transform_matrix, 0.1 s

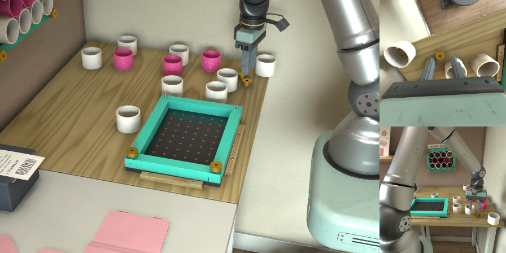R 340 -327 64, -1 1 -100, 23 97 1, 37. Camera 203 1016 747, 18 -81 -55, -97 -23 3
matrix: -0.973 0.232 -0.008 0.340 0.232 0.973 0.011 -0.327 0.010 0.008 -1.000 0.064; gripper: 0.037

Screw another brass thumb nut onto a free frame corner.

matrix: -0.981 0.196 -0.007 0.339 0.196 0.981 -0.001 -0.334 0.007 -0.003 -1.000 0.044
